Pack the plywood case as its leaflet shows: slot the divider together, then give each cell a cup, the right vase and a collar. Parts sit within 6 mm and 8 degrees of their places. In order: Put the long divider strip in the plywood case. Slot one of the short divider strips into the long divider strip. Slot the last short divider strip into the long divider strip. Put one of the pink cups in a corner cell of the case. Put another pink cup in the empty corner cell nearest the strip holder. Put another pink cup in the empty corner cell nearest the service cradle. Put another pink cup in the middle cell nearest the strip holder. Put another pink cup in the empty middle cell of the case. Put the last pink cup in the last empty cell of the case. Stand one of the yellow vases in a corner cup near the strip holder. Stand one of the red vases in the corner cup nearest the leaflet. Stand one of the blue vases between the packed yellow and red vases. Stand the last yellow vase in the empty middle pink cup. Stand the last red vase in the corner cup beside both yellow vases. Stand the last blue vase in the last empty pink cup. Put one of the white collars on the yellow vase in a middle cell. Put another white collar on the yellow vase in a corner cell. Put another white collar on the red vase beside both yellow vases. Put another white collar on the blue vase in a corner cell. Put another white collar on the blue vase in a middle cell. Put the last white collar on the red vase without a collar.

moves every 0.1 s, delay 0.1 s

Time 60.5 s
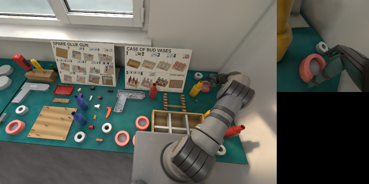C557 R623681385500600500487500599061t512490603i513589604m505537563e585595309 E504557

hold
R499505500
hold
R500500500t500507501i500497501
Rt500509501i500495501
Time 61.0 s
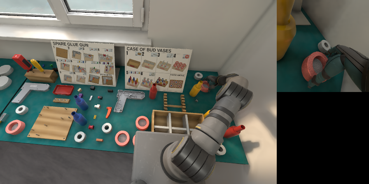C557 R623684385500600500487500599060t513491603i513589604m505537563e586597309 E504557

Rt500509501i500496501
Rt500502501i500496501
Rt500505501i500492502m500500499
Rt500507502i500490503m501500497
Rt500509501
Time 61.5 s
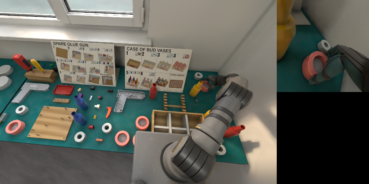C557 R623684385500600500487500599053t513495604i513585605m505537562e586597309 E504557

Rm500500497
Rm500500497
hold
hold
R500488500m500500497
R500475500
